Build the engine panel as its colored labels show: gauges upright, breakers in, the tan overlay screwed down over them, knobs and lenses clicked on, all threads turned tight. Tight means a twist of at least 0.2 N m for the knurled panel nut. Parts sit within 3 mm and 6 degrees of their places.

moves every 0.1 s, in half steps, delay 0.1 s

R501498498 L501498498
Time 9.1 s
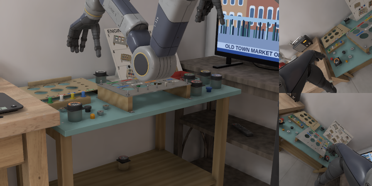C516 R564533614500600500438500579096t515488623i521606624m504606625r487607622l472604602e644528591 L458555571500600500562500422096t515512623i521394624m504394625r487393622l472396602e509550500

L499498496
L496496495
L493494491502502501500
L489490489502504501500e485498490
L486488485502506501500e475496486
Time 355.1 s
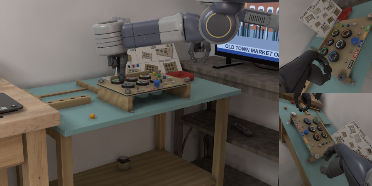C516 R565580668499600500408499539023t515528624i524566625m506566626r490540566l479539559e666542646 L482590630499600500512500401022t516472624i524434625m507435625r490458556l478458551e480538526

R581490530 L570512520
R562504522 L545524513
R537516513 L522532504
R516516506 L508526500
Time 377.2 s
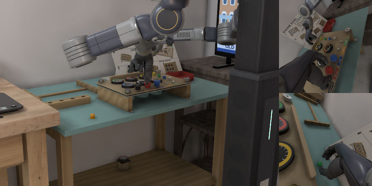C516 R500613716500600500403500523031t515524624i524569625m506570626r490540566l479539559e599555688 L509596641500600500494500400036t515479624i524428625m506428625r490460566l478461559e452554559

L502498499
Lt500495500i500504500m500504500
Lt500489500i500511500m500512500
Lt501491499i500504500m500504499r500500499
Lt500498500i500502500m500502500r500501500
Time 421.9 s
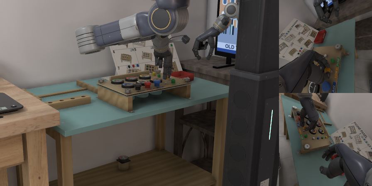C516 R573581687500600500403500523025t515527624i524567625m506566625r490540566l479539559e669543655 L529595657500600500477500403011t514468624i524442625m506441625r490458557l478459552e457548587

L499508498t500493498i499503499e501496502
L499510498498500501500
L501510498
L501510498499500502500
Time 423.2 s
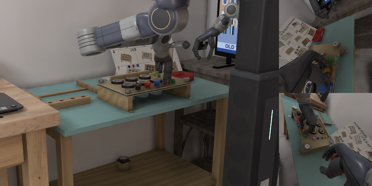C516 R573581687500600500403500523025t515527624i524567625m506566625r490540566l479539559e669543655 L529601657498600499477498403011t514467624i524442625m506441625r490458557l478459552e458550587

Lt501494498i500503499
Lt500498500i500501500m500501500
Lt500501500i500499500m500499500
Lt500502500i500497500m500497500
Lt500503500i500496500m500496500
Lt500504500i500495500m500495500
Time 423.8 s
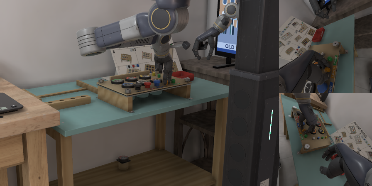C516 R573581687500600500403500523025t515527624i524567625m506566625r490540566l479539559e669543655 L529601657498600498477498403015t514469624i524440625m506439625r490458557l478459552e458550587

Lt501503500i500494500m500496500r500501504l500501503
Lm500497500
Li500497500
Lr500500502l501502503
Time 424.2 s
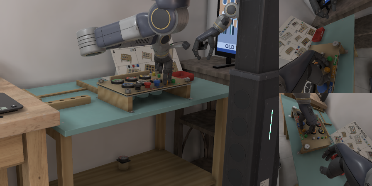C516 R573581687500600500403500523025t515527624i524567625m506566625r490540566l479539559e669543655 L529601657498600498477498403023t514472624i524435625m506435625r490459560l478460554e458550587

L499496498r500500502l501502503
L499490496501500498500m500499500
L499484496r500500502l500500502
L498482494502500499500
L498482494502500499500r499500502
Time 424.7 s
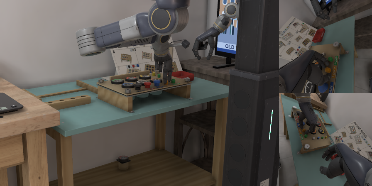C516 R573581687500600500403500523025t515527624i524567625m506566625r490540566l479539559e669543655 L529599657499600499477499403024t515473624i524433625m506433625r490459563l479462558e458549587

Ll500499501
L499496498
Lr500501501
Lt500496500i500505500m500504500
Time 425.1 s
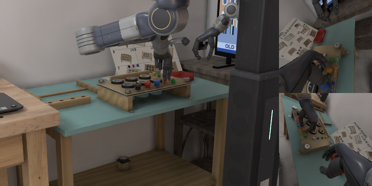C516 R573581687500600500403500523025t515527624i524567625m506566625r490540566l479539559e669543655 L529597656500600500477500403024t515473624i524433625m506433625r490459565l478461559e457549586

hold
Li500505500m500505500
Lt500497500i500506500m501505500
Li500505500m501505500
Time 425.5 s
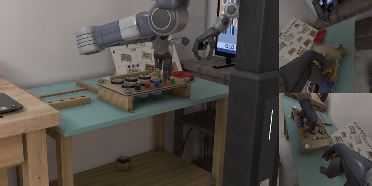C516 R573581687500600500403500523025t515527624i524567625m506566625r490540566l479539559e669543655 L529597656500600500477500403016t515469624i524439626m506438625r490460566l478461559e457549586

Lt500497501i500505500m500505500
Lt500497501
Lt500496500i500501500
Li499502499m500502499
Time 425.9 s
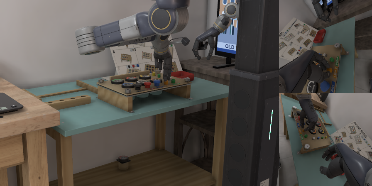C516 R573581687500600500403500523025t515527624i524567625m506566625r490540566l479539559e669543655 L529597656500600500477500403007t515466625i524444626m506443625r490460566l478461559e457549586

Li500500499m500501500
L499502498t500499500i500499500
L499506498t500499500
L499510496m500499501
L499514496
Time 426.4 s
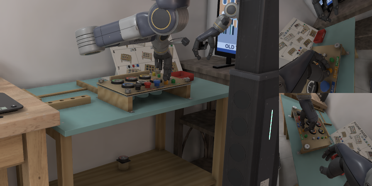C516 R573581687500600500403500523025t515527624i524567625m506566625r490540566l479539559e669543655 L529597656500600500477500403004t515463624i524444625m506445624r490460566l478461559e457549586

L503516495
L503516495i500501500
L501520496
L501524496
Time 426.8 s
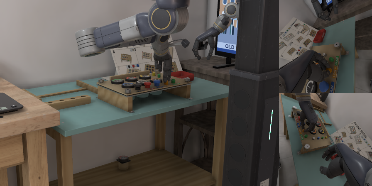C516 R573581687500600500403500523025t515527624i524567625m506566625r490540566l479539559e669543655 L529599657500600501477501403005t514463624i524443625m506443626r490460566l478461559e457550586

L499526496t502499500m501501499
Lt502498500m501502499
L500522494
Lt502498500
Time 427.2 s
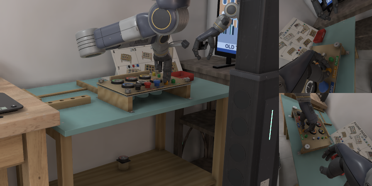C516 R573581687500600500403500523025t515527624i524567625m506566625r490540566l479539559e669543655 L529600657500600501477501403006t514464624i524444625m507443626r490460566l478461559e458551585

Lt502494498i499503499m499503498r500500499l501500499
L500516494t502492498i499504499m499504498r500500497l501500497
L501506496t502493498e499494502
L501496498t501497499i500502499m500502499r500500499l500500499e497490505
L501488498t500501501i500501500m501501500r500500502l500500502e497490503
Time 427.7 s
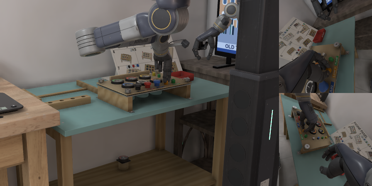C516 R573581687500600500403500523025t515527624i524567625m506566625r490540566l479539559e669543655 L529599657500600500477500403005t514463624i524444626m506442626r490460563l479461557e457550586

L501486496t500502500i500498500m501499500
Lt500504500i500496500m500497500
L501500498t501510500i500489500m500490500r500500501l500500501
L499510498i500490500
